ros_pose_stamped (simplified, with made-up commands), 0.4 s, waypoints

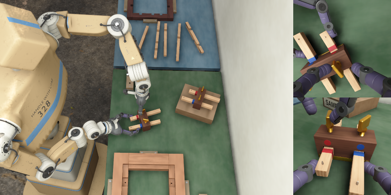R 419 113 26, 71 54 -45, 60 -80 0, 63, tips 0 -42 146, 0 38 147. L 444 171 91, 0 0 -100, -8 100 0, 29, tips 0 22 146, 0 -23 147. Base. Camera 582 -612 1495, -8 51 -85, 98 20 3
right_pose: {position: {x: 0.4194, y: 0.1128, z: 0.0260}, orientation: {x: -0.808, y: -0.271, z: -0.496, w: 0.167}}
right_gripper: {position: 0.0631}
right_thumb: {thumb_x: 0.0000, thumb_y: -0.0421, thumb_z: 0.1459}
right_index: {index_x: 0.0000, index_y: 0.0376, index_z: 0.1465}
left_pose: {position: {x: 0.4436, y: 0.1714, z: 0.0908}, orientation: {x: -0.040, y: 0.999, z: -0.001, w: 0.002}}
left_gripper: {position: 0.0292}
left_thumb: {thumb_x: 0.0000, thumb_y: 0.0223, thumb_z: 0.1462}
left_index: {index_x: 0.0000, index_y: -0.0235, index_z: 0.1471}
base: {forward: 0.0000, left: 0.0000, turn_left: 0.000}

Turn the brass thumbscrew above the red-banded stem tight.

right_pose: {position: {x: 0.4205, y: 0.1126, z: 0.0264}, orientation: {x: -0.809, y: -0.270, z: -0.495, w: 0.166}}
right_gripper: {position: 0.0485}
right_thumb: {thumb_x: 0.0000, thumb_y: -0.0283, thumb_z: 0.1442}
right_index: {index_x: 0.0000, index_y: 0.0160, index_z: 0.1416}
left_pose: {position: {x: 0.4348, y: 0.1928, z: 0.0902}, orientation: {x: -0.040, y: 0.999, z: -0.001, w: 0.000}}
left_gripper: {position: 0.0293}
left_thumb: {thumb_x: 0.0000, thumb_y: 0.0230, thumb_z: 0.1459}
left_index: {index_x: 0.0000, index_y: -0.0234, index_z: 0.1466}
base: {forward: 0.0002, left: 0.0000, turn_left: 0.000}
